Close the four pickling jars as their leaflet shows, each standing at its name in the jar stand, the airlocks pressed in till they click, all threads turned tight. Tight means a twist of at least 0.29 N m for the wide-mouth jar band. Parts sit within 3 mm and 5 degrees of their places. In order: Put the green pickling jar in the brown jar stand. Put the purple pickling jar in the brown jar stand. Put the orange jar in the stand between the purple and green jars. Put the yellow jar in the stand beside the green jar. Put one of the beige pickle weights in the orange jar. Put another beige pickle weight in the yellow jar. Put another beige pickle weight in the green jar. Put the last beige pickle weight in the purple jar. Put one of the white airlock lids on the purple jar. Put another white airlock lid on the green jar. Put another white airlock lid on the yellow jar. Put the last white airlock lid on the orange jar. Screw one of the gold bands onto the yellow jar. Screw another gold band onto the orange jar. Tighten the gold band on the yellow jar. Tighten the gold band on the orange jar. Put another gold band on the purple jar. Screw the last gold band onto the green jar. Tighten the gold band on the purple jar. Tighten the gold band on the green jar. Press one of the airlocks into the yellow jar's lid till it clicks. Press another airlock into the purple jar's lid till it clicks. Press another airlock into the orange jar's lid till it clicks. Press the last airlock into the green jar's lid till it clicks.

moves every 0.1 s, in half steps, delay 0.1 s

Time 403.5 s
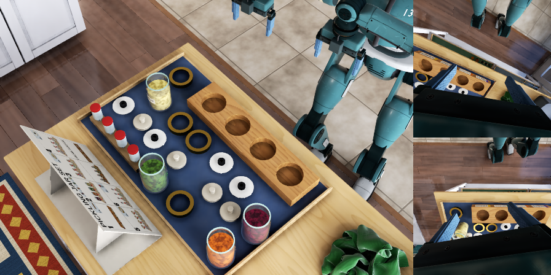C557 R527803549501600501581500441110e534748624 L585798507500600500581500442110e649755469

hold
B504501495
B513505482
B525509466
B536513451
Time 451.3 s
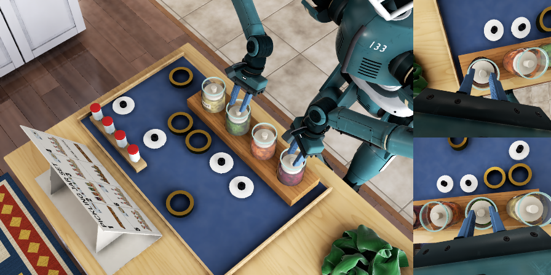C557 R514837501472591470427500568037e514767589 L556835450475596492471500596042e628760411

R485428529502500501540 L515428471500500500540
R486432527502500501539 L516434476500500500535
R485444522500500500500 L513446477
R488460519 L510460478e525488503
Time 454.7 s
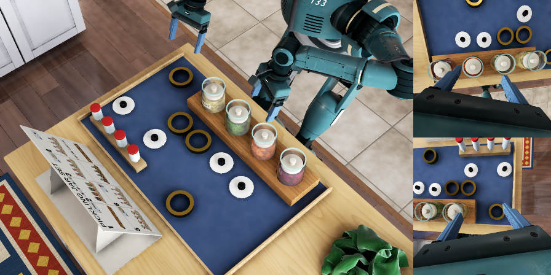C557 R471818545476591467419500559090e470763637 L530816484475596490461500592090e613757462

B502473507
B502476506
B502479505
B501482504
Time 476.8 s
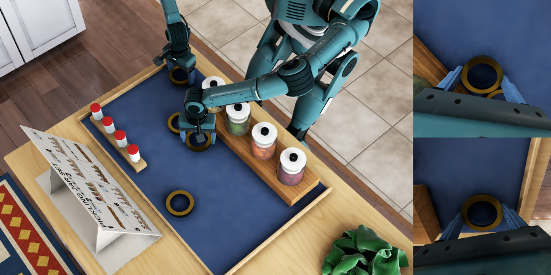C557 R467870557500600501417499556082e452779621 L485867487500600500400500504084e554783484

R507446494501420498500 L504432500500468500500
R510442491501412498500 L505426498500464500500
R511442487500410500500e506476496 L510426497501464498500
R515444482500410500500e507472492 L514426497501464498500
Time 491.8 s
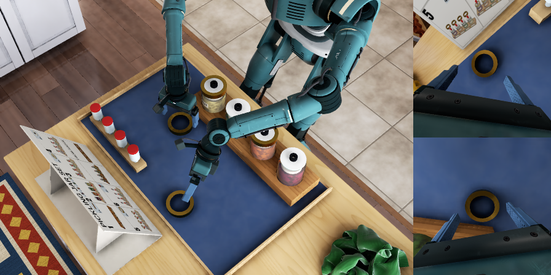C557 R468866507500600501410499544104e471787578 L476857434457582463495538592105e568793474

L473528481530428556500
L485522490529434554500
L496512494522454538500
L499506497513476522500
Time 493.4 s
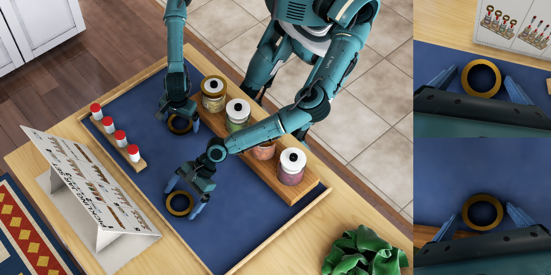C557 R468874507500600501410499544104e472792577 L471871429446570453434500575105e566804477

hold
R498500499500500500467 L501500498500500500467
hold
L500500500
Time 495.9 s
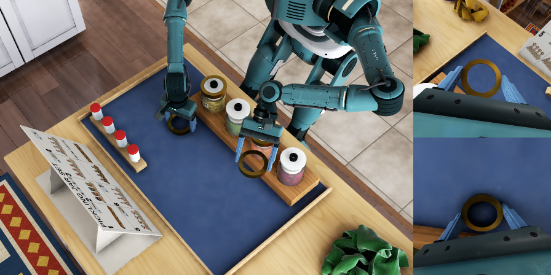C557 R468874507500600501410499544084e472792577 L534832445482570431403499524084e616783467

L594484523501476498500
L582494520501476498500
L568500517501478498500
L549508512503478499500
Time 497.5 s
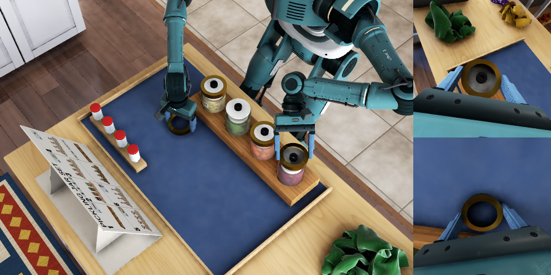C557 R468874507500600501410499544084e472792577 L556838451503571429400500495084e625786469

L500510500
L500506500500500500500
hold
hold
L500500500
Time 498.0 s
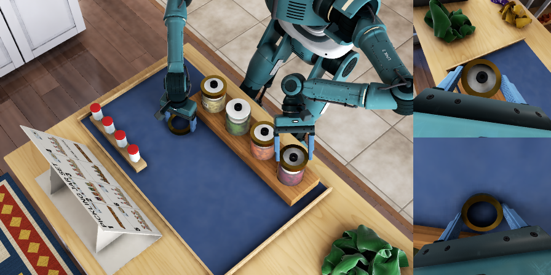C557 R468874507500600501410499544084e472792577 L556839451503570429400500496084e625786469

R500500500
L500500500500500500500
hold
R500498500 L500500500500500500515
R500492500
R500484500
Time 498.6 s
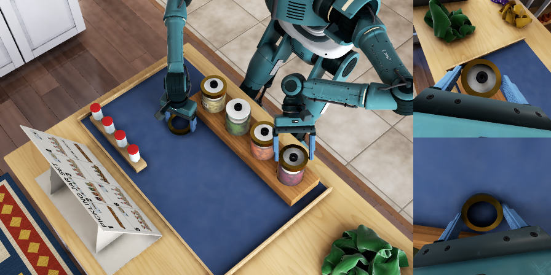C557 R468873507500600501410499544084e472791577 L556839451503570429400500496099e625786469

R500474500
R500466500
R500458500
R502452501500494500500 L500502500508494501500
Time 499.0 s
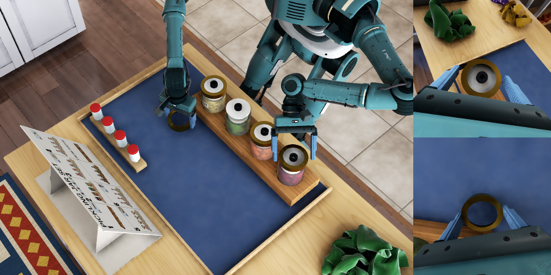C557 R468865507500600501410499544084e471787578 L556839451503571429400500495099e625786469

R503448499500476500500 L502502501529482502500
R503448499500452500500 L501502503545466506500
R504448500500430500500 L500502504551450511500
R506448500502416501500 L500500504549440516500
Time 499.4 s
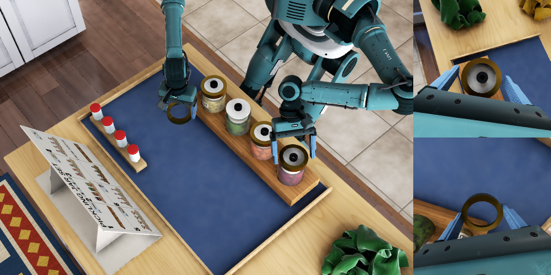C557 R468855507500600500401499512084e470781580 L557840451513588454404499472099e623785468

R509450499502410501500 L500500504547436522500
R511450498500408500500 L500502506545434528500
R516450497501408498500 L500502506541434533500
R520452497501408498500 L499502504531434531500e534504511
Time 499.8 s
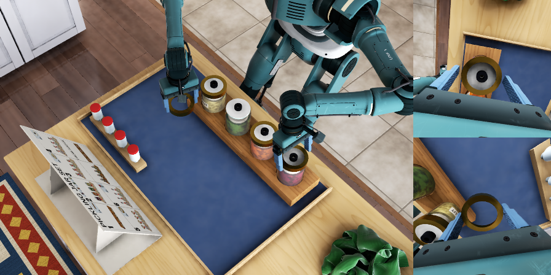C557 R471844507500600501415500447084e470777581 L556840453507599492429499429099e626786469

R526454495500408500500 L499502502516434519500
R532460495500408500500 L498502499504434506500
R536466494500408500500 L498504499500436500500
R541470494500410500500e512484490 L500506500500444500500
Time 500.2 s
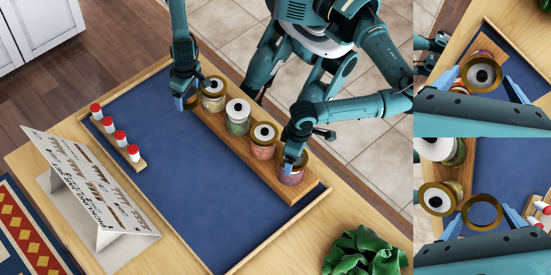C557 R479834505500600501477501403084e472774580 L556841453500600500477500403099e629787470

R545474494500410500500 L502504501500462500500
R550480493500408500500 L502502501500482500474
R550486493500408500500 L500500500500494500500
R550490493500410500500
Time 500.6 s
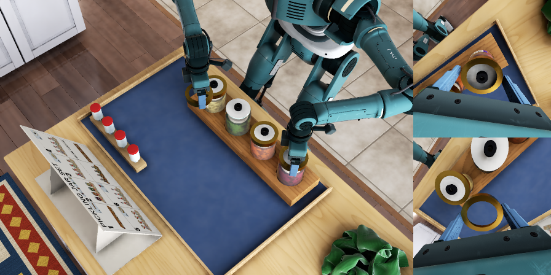C557 R488831504500600501536501407084e474772577 L556841453500600500490500401085e629787470

R550494493500410500500
R552496492500408500500
R552500492500408500500
R552502492500408500500
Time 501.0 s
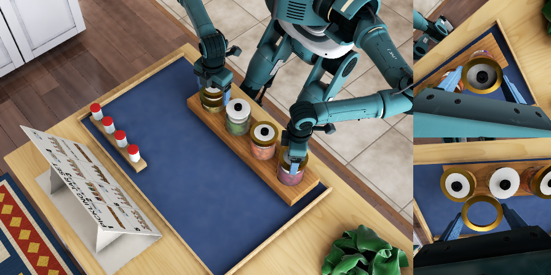C557 R501830502500600500591500459084e478774574 L556841453500600500490500401083e629787470

R552504492500410500500
R552506492500420500500
R548510492500448500500
R541514494500476500500
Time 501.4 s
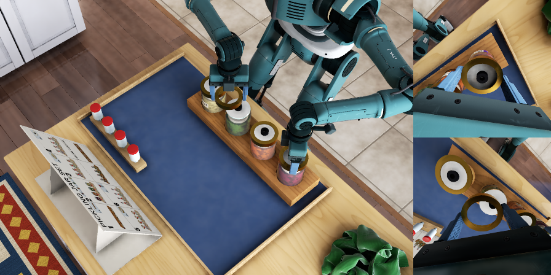C557 R510831500500600501600500504084e482776570 L556841453500600500490500401083e629787470

R532518495500492500500
R520518497e512498492
R511516498e506500496
R504512500
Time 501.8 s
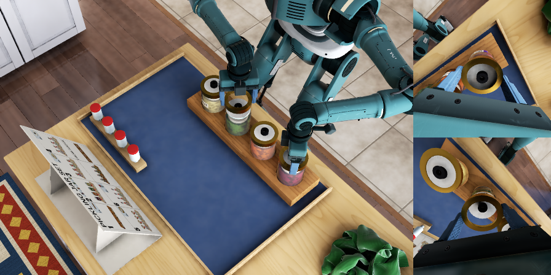C557 R515835499500600501600500508084e485776568 L556841453500600500490500401083e629787470

hold
hold
R498500499
R498500499500498500500
hold
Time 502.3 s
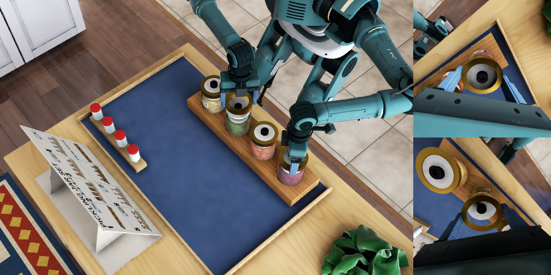C557 R515835499500600500600500508084e485777567 L556841453500600500490500401083e629787470

R500500500
R500504500
R500510500
R500518500
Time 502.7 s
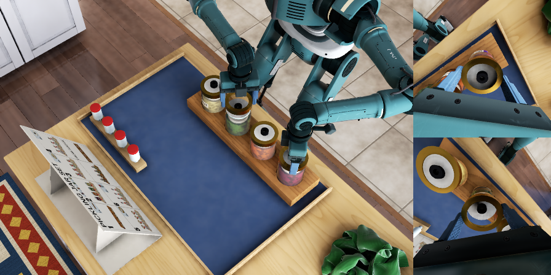C557 R515836499500600501600500509084e485777567 L556841453500600500490500401083e629787470

R500524500
R500528500
R500524500
R501516498
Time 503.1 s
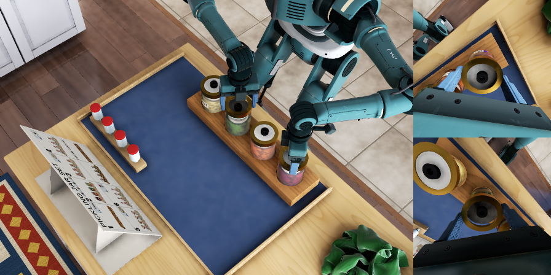C557 R515841499500600501600500509084e484780567 L556841453500600500490500401083e629787470

R501510498
R500508500
hold
hold
R500506500500528500500 L500502500500528500500
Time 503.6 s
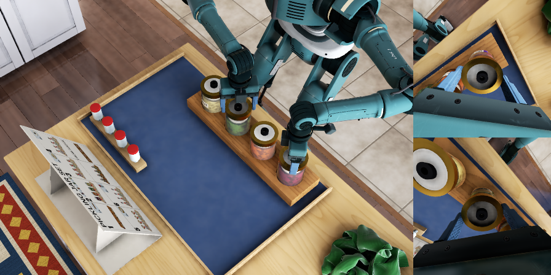C557 R515842499500600500600500509084e484780567 L556841453500600500490500401083e629787470

R500504500500558500500 L500502500500558500500
R500504500500582500500 L500504500500582500500e502498501
R500504500500598500500 L500504500500598500500
R500504500500606500500 L501504498500606500500
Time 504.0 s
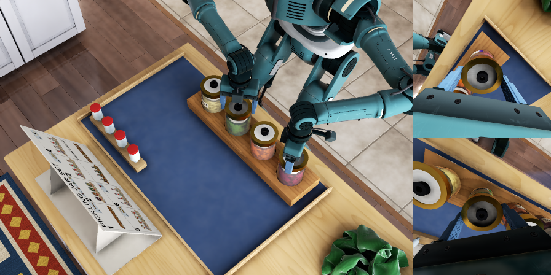C557 R515843499500600500589501455084e485779567 L556841453500600500438500422083e629787470

R501504498500608500500 L501504498500606500500
R501504498500608500500 L501504498498606499500e496496500
R501504498500608500500 L500502500498608499500
R501504498500608500500e504488500 L500502500500608500500
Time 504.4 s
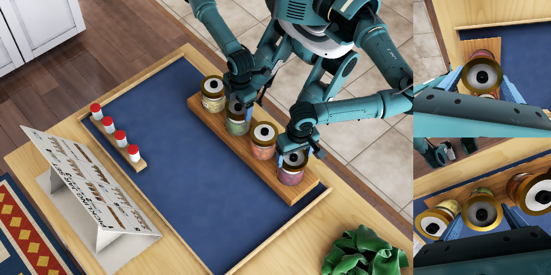C557 R515843499500600501539501408084e486778567 L556841453500600500402500480083e629787470

R501504498498608499500 L500502500501608498500
R501502498498608499500 L500502500501608498500
R501502498500606500500 L500502500500608500500
R501502498500606500500 L500502500500608500500
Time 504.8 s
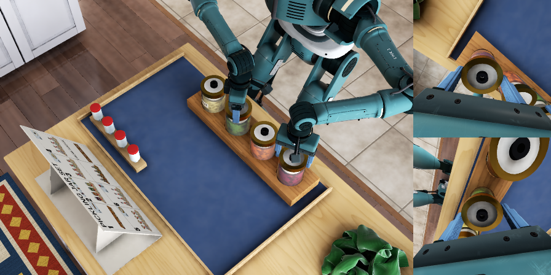C557 R515843499500600501452501412084e486776567 L556841453500600500424500565083e629787470

R501502498500606500500 L500502500500608500500
R501502498500606500500 L500502500500608500500
R498502499500608500500e506482502 L500502500498608499500
R498502499499608502500 L500502500498606499500
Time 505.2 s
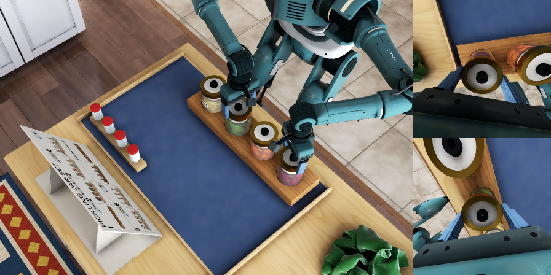C557 R515843499500600501404500473084e488773566 L556842453500600500495500600083e629788470

R498502499499606502500 L500502500500606500500e502496501
R498502499500606500500 L500502500500608500500
R498502499500606500500 L500502500498608499500
R497502501500606500500 L500502500500608500500
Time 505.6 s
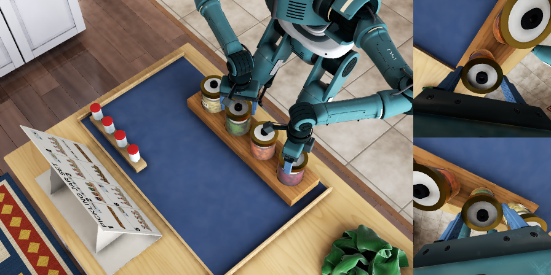C557 R515843499500600500409500541084e489770566 L556842453500600500560500580083e629787470

R497502501500606500500 L500502500500608500500
R499502502500608500500 L501502498500608500500e499494502
R501502503500608500500 L501502498500608500500
R502502501500606500500 L501502498500608500500
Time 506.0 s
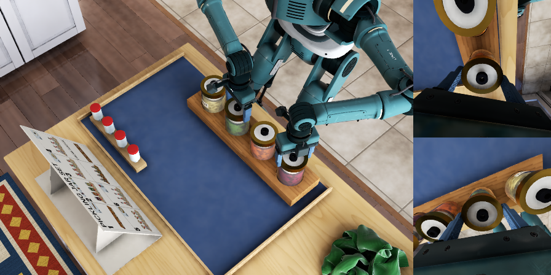C557 R515843499500600500466500594084e491766567 L556842453500600500599500511083e629787470

R502502501500606500500e519478496 L501502498500608500500
R502502501500606500500 L501500498500606500500
R502502501500602500500 L501500498500604500500
R502502501500584500500 L501500498500586500500
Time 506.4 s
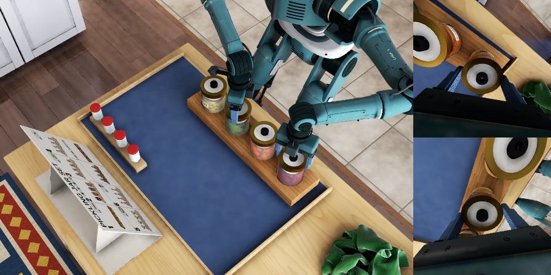C557 R515843499500600500551500586084e494762566 L556842453500600500571500429083e629788470

R502500501500562500512 L501500498500562500513
R502500501500534500500 L500500500500534500500
R500500500500512500500 L500500500500512500500
R498500499
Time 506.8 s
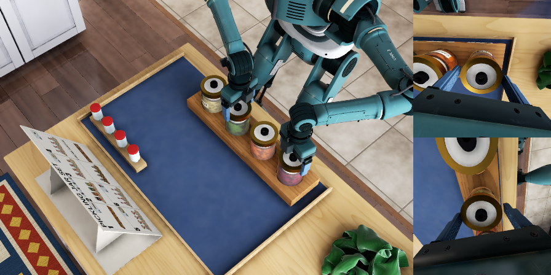C557 R515843499500600500574500567096e496760566 L556842453500600500547500412096e629788470

R498500499500494500500 L500500500500494500500
R501498498500464500500 L500500500500464500500
R501498498500432500500 L500498500500432500500
R501500498500408500500 L500498500500410500500e497492501
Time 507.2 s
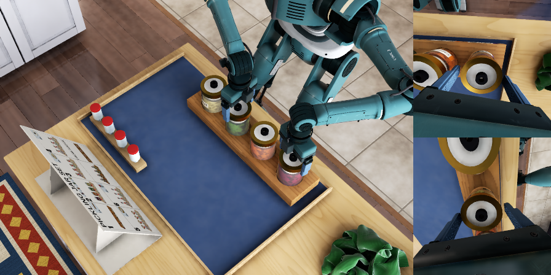C557 R515843499500600500561500579096e494762566 L556842453500600500562500422096e629788470

R500500500500394500500 L500500500500398500500
R500500500500390500500 L498500499500392500500
R498500499499390502500 L500502500500390500500
R500500500500390500500 L500502500500390500500
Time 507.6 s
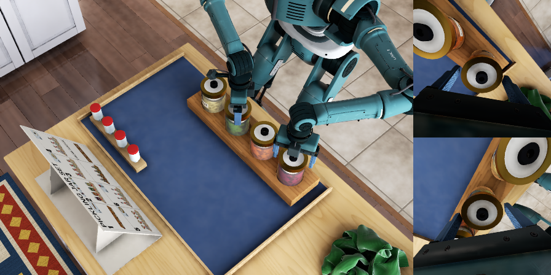C557 R515843499500600500477500597096e491767566 L556842453500600500600500497096e629787470

R500500500500388500500e489512500 L500500500500392500500
R500500500500388500500 L500498500500392500500
R500500500500390500500 L500500500500392500500
R500502500500390500500 L500502500500392500500
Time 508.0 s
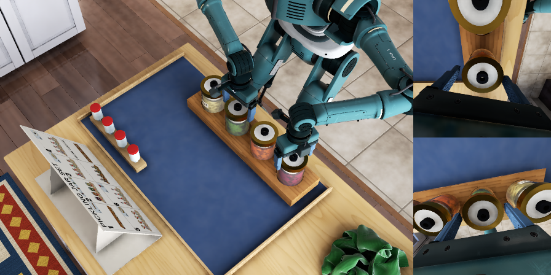C557 R515843499500600501418499557096e489770566 L556842453500600500578500563096e629787470

R500500500500388500500 L500500500500390500500
R502500501500388500500 L499500502499390502500e501492503
R500500500500392500500 L500500500499394502500
R500500500500408500500e496506500 L500498500500410500500
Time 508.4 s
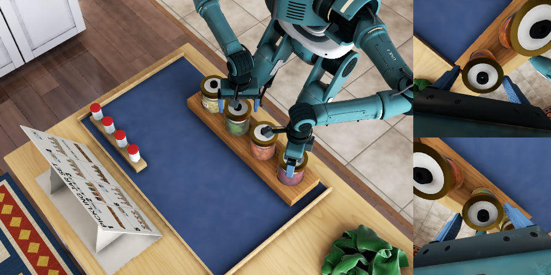C557 R515843499500600501405500469096e487774567 L556842453499600500498500600096e629787470

R500500500500430500476 L500500500501430498476
R500500500500460500500 L500502500500460500500
hold
hold
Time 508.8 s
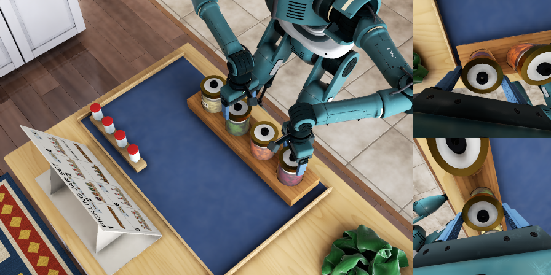C557 R515843499500600500421500439083e487774567 L556842453500600500465500594084e629786470

R500500500500506500500 L501500498500506500500
R500502500500528500500 L501500498500528500500
R500502500500554500500 L500502500498554499500
R500504500500580500500 L500502500498580499500
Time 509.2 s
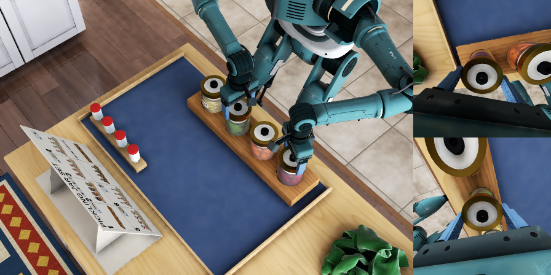C557 R515843499500600500413500451082e487774567 L556842453500600500479500598084e629786470

R500504500500600500500 L501502498500598500500
R502504501500608500500 L501502498500604500500
R502504501500608500500 L501502498500604500500
R502504501500608500500 L500504500500604500500
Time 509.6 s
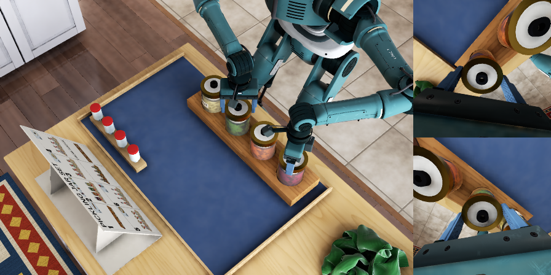C557 R515844499500600500405500532083e488771567 L556842453500600500557500582084e629787470

R502506501500608500500 L500504500500606500500
R503508499500608500500e513482499 L498506499500606500500
R501510498500608500500 L497510501500606500500
R501512496500608500500 L497512501500606500500
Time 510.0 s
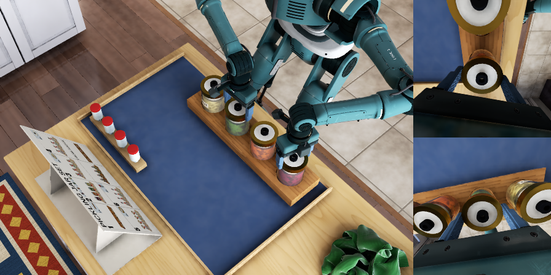C557 R515844499499600500449500586083e490767566 L556843453500600500596500527084e629788470

R501516496500604500500 L497514503500602500500
R500518494500590500500 L495516502500588500500e496496500
R501518492498572499500 L494518504503572499500
R501520492498554499500e499512497 L494520504503556499500
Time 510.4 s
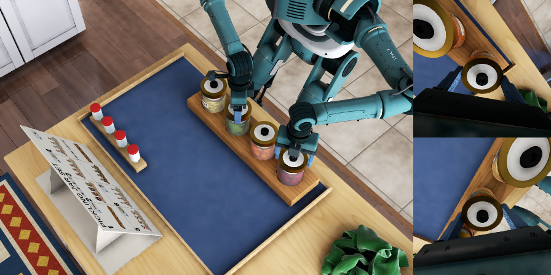C557 R515844499499600501524499597083e493765566 L556843453500600499589499454084e628787470

R501520492498542499500e494516498 L496520505503544499500
R498518493498532499500 L499518504504534500500
R497518492498526499500 L497512503503526499500
R497518492498516499500 L497512503503516499500
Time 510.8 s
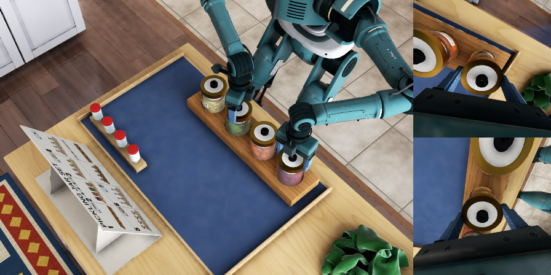C557 R515844499500600501545500589083e492766566 L556844453500600499576500434083e629787470

hold
L497512503503504499500
hold
R497516492
R498510495 L499506502
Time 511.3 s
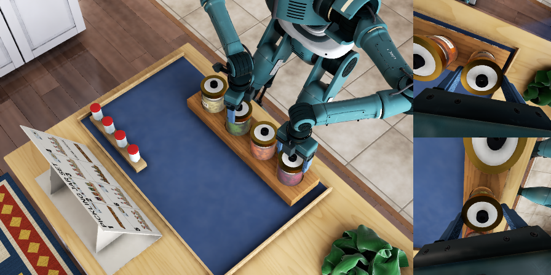C557 R515844499500600501548499588082e492766566 L556844453500600499573500431082e629787470

R499502497497504501514 L500502500503502499515
R500502500
R500500500
hold
